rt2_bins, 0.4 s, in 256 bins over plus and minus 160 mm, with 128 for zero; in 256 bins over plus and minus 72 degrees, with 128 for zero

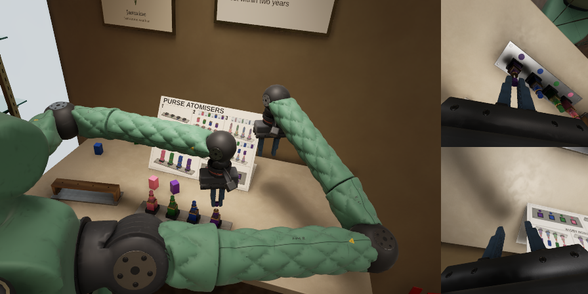R 529 -665 1032, 0 0 -100, 0 100 0, 40. L 361 -462 966, 0 0 -100, 1 100 0, 12. Base. Camera -342 -317 1638, 82 -17 -54, -16 -99 6

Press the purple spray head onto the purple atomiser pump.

0 128 128 128 128 128 128 162 128 127 118 128 128 128 255 128 128 128
